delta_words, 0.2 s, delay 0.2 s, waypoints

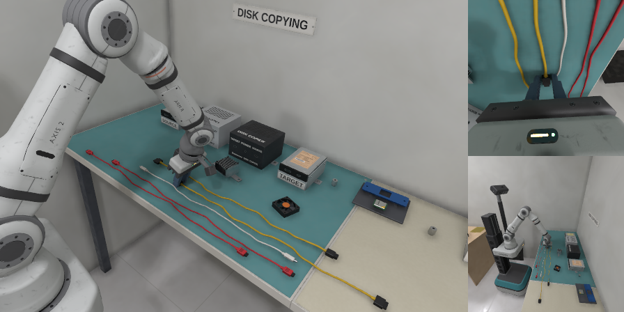R -128 620 801, -27 94 21, -61 0 -79, 23. Base. Camera 637, 4 54 84, 100 -7 0

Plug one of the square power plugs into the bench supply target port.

R right 0 tipaway 0 close 23 B500500500
